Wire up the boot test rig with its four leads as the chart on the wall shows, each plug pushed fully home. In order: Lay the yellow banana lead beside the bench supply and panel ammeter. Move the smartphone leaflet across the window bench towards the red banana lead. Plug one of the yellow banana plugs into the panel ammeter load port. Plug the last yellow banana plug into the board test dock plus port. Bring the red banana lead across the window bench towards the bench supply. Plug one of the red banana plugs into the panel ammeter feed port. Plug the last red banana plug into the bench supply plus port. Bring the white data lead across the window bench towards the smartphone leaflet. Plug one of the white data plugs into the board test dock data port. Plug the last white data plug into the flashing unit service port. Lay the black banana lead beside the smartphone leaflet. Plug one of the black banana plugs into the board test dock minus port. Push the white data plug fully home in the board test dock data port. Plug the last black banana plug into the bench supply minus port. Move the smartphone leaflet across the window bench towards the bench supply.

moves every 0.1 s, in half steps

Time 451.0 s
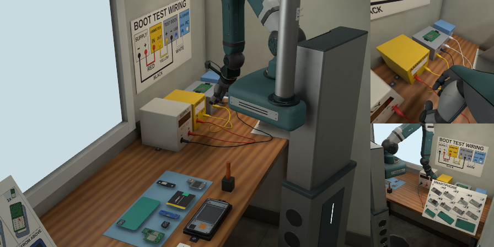C527 R524693682456587478525535590018t517524606i517570608m506544574e546551659

R582442575508448463500
R579444573504446466500
R574448571502444467500
R567450569501444469500
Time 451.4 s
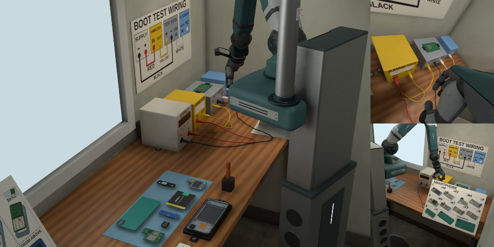C527 R540682696488595471497529596018t517524606i517570608m506544574e560542654

R563450569500444470500
R560452570499444472500
R561454568498442474500
R564454568497442476500
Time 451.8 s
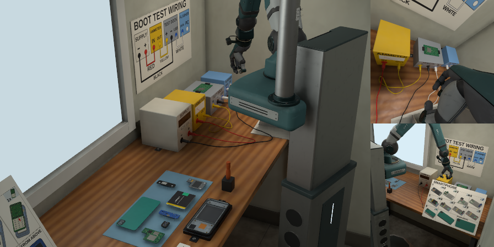C527 R554672710519594472466533588018t517524606i517570608m506544574e567540653

R568452563497442476500
R572452561496440478500
R576454558493440478500
R576454558492440480500
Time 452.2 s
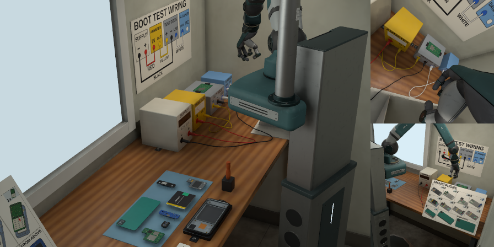C527 R569662723543588482439543566018t517524606i517570608m506544574e572540654

R575456555494442481500
R568460552495446484500
R556466543495454488500
R533478527497472492500
